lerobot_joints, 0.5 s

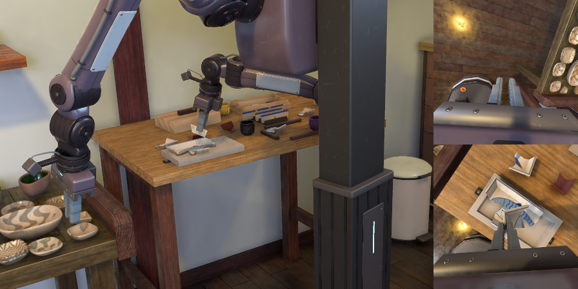R joints 5 1 -21 98 2 -83 -6, 516 -75 102, 32 7 -94, 43 -90 8, 5. L joints 50 124 -105 113 -22 6 162, 187 562 132, 26 0 -97, 96 -11 26, 11. Torso joints 842. Base. Camera -893 1094 653, 71 -62 -32, -67 -74 -6
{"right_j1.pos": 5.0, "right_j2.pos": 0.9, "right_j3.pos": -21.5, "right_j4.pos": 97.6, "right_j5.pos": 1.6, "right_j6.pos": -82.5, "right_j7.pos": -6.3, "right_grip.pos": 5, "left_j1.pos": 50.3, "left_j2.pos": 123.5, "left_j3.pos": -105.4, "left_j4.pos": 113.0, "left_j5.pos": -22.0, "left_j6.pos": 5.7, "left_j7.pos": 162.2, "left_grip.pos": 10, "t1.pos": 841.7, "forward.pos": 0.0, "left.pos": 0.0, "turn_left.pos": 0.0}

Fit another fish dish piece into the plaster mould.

{"right_j1.pos": 8.7, "right_j2.pos": 6.1, "right_j3.pos": -31.4, "right_j4.pos": 96.8, "right_j5.pos": -3.8, "right_j6.pos": -81.3, "right_j7.pos": -11.5, "right_grip.pos": 0, "left_j1.pos": 50.3, "left_j2.pos": 123.5, "left_j3.pos": -105.4, "left_j4.pos": 113.0, "left_j5.pos": -22.0, "left_j6.pos": 5.7, "left_j7.pos": 162.2, "left_grip.pos": 10, "t1.pos": 841.7, "forward.pos": 0.0, "left.pos": 0.0, "turn_left.pos": 0.0}
